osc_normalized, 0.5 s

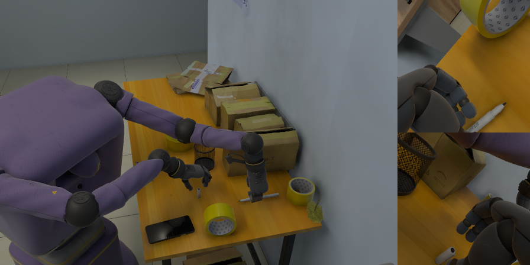R 506 250 63, 12 14 -98, 64 75 18, 36, tips 17 14 105, 26 67 106, 7 67 106. L 685 325 46, -17 35 -92, -68 63 37, 17, tips 16 -2 106, 26 -35 97, 7 -35 97. Camera 1017 -539 940, -44 69 -57, 85 53 -1

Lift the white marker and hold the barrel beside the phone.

[0.000, 0.012, -0.168, -0.013, 0.012, 0.003, 0.12, 0.000, 0.000, 0.000, 0.000, 0.000, 0.000, 0.000, 0.000, 0.000, 0.015, 0.005, -0.254, -0.137, 0.139, 0.001, 0.59, 0.000, 0.000, 0.000, 0.000, 0.000, 0.000, 0.000, 0.000, 0.000]
